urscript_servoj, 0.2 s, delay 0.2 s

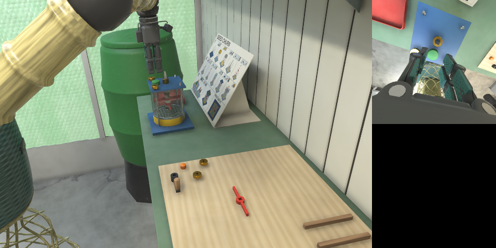R joints 127 14 73 94 -55 -82 77, 664 133 238, 0 -1 -100, -9 -100 1, 36. Torso joints 527. Base. Camera 446 -900 555, 26 84 -47, 94 -33 -6
servoj([2.2152, 0.2416, 1.2724, 1.6382, -0.9557, -1.4373, 1.3453])
rq_move(174)
set_torso([0.527])
set_base([0.000, 0.000, 0.0000])

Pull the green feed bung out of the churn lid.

servoj([2.2132, 0.2393, 1.2629, 1.6469, -0.9609, -1.4151, 1.3669])
set_base([0.000, 0.000, 0.0004])
